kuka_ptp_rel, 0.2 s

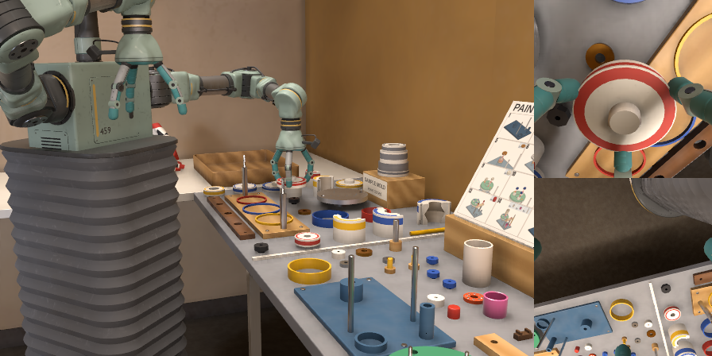R joints 118 42 -78 122 -103 130 129, 341 -169 370, 0 0 -100, 0 100 0, 142, tips 0 -82 147, 71 41 147, -71 41 147. L joints 92 78 -100 117 -124 100 -62, 382 419 109, 0 0 -100, 34 -94 0, 81, tips 0 50 146, 42 -24 146, -41 -24 146. Torso joints 381. Base. Camera 1135 -1065 473, -48 85 -21, 87 49 -2

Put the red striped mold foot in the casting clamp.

R: PTP_REL {A1 -0.03, A2 -0.02, A3 -0.10, A4 -0.13, A5 -0.07, A6 -0.01, A7 -0.14}
L: PTP_REL {A1 -0.03, A2 -0.11, A3 -0.01, A4 -0.16, A5 0.03, A6 -0.02, A7 -0.04}
L: GRIP(66.2)
SET_base({forward -37.7, left 27.3, turn_left 0.80})
